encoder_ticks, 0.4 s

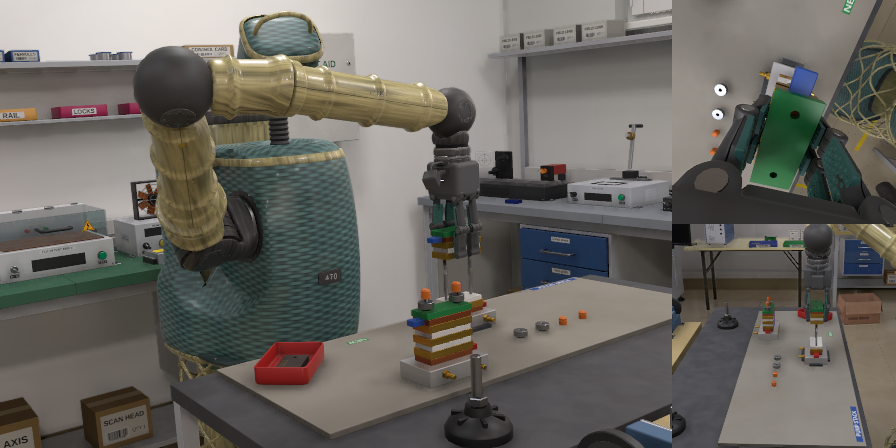R joints 128 29 75 119 -58 -79 -4, 543 24 158, 0 1 -100, -100 8 1, 40. Torso joints 408. Camera 1482 -972 410, -78 61 -15, 62 78 -6
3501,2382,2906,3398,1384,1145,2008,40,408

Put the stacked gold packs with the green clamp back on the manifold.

3500,2381,2902,3402,1379,1151,2010,30,408
